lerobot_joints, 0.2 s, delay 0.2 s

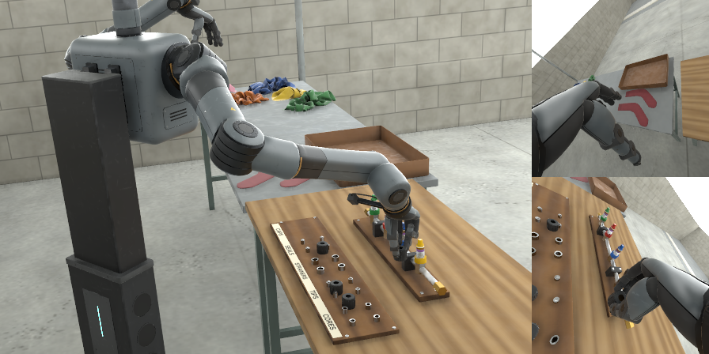R joints -47 53 26 99 90 -44 -45, 264 -613 128, -2 -2 -100, 99 15 -2, 23, tips 17 26 123, 25 64 125, 6 66 124, -14 43 56. L joints 48 67 -19 123 63 -97 51, 560 230 531, 0 0 -100, -100 0 0, 96, tips 17 13 122, 29 -106 123, 6 -107 125, -18 -107 121. Torso joints 875. Base. Camera -1036 -1279 841, 73 59 -34, 61 -79 -7
{"right_j1.pos": -47.0, "right_j2.pos": 53.0, "right_j3.pos": 26.5, "right_j4.pos": 99.0, "right_j5.pos": 90.1, "right_j6.pos": -43.9, "right_j7.pos": -45.0, "right_grip.pos": 24, "right_thumb_x.pos": 16.9, "right_thumb_y.pos": 25.9, "right_thumb_z.pos": 123.4, "right_index_x.pos": 25.1, "right_index_y.pos": 64.5, "right_index_z.pos": 124.9, "right_middle_x.pos": 5.6, "right_middle_y.pos": 65.8, "right_middle_z.pos": 124.2, "right_ring_x.pos": -13.6, "right_ring_y.pos": 43.2, "right_ring_z.pos": 56.1, "left_j1.pos": 48.1, "left_j2.pos": 66.5, "left_j3.pos": -19.4, "left_j4.pos": 123.3, "left_j5.pos": 63.2, "left_j6.pos": -97.5, "left_j7.pos": 51.3, "left_grip.pos": 100, "left_thumb_x.pos": 17.0, "left_thumb_y.pos": 12.7, "left_thumb_z.pos": 122.0, "left_index_x.pos": 29.1, "left_index_y.pos": -106.0, "left_index_z.pos": 123.5, "left_middle_x.pos": 5.6, "left_middle_y.pos": -106.9, "left_middle_z.pos": 124.6, "left_ring_x.pos": -18.0, "left_ring_y.pos": -107.0, "left_ring_z.pos": 121.0, "t1.pos": 875.4, "forward.pos": 0.0, "left.pos": 0.0, "turn_left.pos": 0.0}

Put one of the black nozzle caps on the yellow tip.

{"right_j1.pos": -29.5, "right_j2.pos": 60.7, "right_j3.pos": 22.6, "right_j4.pos": 82.6, "right_j5.pos": 102.7, "right_j6.pos": -66.8, "right_j7.pos": -76.7, "right_grip.pos": 8, "right_thumb_x.pos": 18.6, "right_thumb_y.pos": 40.9, "right_thumb_z.pos": 119.4, "right_index_x.pos": 24.1, "right_index_y.pos": 56.9, "right_index_z.pos": 122.7, "right_middle_x.pos": 5.6, "right_middle_y.pos": 58.9, "right_middle_z.pos": 121.5, "right_ring_x.pos": -13.4, "right_ring_y.pos": 42.7, "right_ring_z.pos": 56.3, "left_j1.pos": 48.1, "left_j2.pos": 66.5, "left_j3.pos": -19.5, "left_j4.pos": 123.3, "left_j5.pos": 63.2, "left_j6.pos": -97.5, "left_j7.pos": 51.3, "left_grip.pos": 100, "left_thumb_x.pos": 17.0, "left_thumb_y.pos": 12.7, "left_thumb_z.pos": 122.0, "left_index_x.pos": 29.1, "left_index_y.pos": -106.0, "left_index_z.pos": 123.5, "left_middle_x.pos": 5.6, "left_middle_y.pos": -106.9, "left_middle_z.pos": 124.6, "left_ring_x.pos": -18.0, "left_ring_y.pos": -107.0, "left_ring_z.pos": 121.0, "t1.pos": 875.4, "forward.pos": -0.1, "left.pos": 0.0, "turn_left.pos": 0.0}
